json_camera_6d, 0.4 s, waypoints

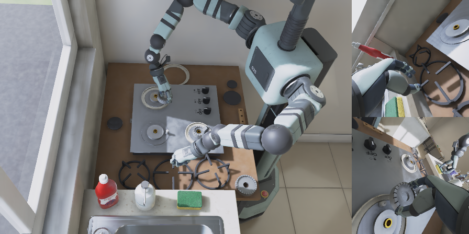R -53 -104 1677, -6 59 80, 53 70 -48, 66, tips 13 3 105, 20 82 107, 5 80 105, -8 36 47. L 23 182 1430, -6 58 81, 99 -6 11, 26, tips 12 -20 105, 20 -58 105, 5 -59 105, -8 -34 55. Base. Camera 1429, 6 -58 -81
{"right": {"position": [-0.053, -0.104, 1.677], "rotation": [0.848, -0.396, 0.352, 0.526, 0.703, -0.478], "gripper": 0.066, "thumb": [0.013, 0.003, 0.105], "index": [0.020, 0.082, 0.107], "middle": [0.005, 0.080, 0.105], "ring": [-0.008, 0.036, 0.047]}, "left": {"position": [0.023, 0.182, 1.430], "rotation": [-0.111, -0.813, 0.571, 0.992, -0.058, 0.111], "gripper": 0.026, "thumb": [0.012, -0.020, 0.105], "index": [0.020, -0.058, 0.105], "middle": [0.005, -0.059, 0.105], "ring": [-0.008, -0.034, 0.055]}, "base": [0.000, 0.000, 0.000]}

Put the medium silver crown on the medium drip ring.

{"right": {"position": [-0.103, -0.128, 1.701], "rotation": [0.849, -0.403, 0.342, 0.527, 0.707, -0.473], "gripper": 0.051, "thumb": [0.015, 0.025, 0.103], "index": [0.018, 0.076, 0.108], "middle": [0.005, 0.067, 0.104], "ring": [-0.009, 0.037, 0.047]}, "left": {"position": [0.023, 0.183, 1.429], "rotation": [-0.111, -0.814, 0.570, 0.992, -0.058, 0.111], "gripper": 0.026, "thumb": [0.012, -0.020, 0.105], "index": [0.020, -0.059, 0.105], "middle": [0.005, -0.059, 0.105], "ring": [-0.008, -0.034, 0.055]}, "base": [0.000, 0.000, 0.000]}
